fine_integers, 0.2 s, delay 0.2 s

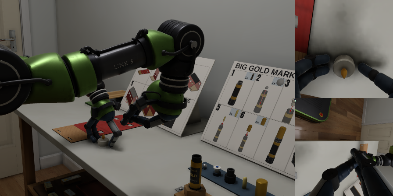R 514 -103 972, -28 66 -69, -27 64 72, 0, tips 0 22 139, 12 23 157, -12 23 157. L 541 211 802, 0 0 -100, 40 -92 0, 51, tips 0 34 131, 12 -33 133, -12 -33 133. Base. Camera 199 -777 1236, 44 86 -26, 89 -45 2
51372,-10294,97241,5555,-26997,-11530,0,0,2201,13923,1151,2278,15718,-1152,2278,15718,54136,21144,80239,30719,6355,32,5051,0,3416,13113,1152,-3345,13261,-1152,-3345,13259,0,0,0

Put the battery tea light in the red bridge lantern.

51427,-10293,97225,5551,-26994,-11526,0,0,3198,13124,1151,1570,15517,-1152,1570,15517,54060,21173,79937,30773,6366,-8,3417,0,2386,12802,1151,-2423,13054,-1152,-2423,13052,2,0,0
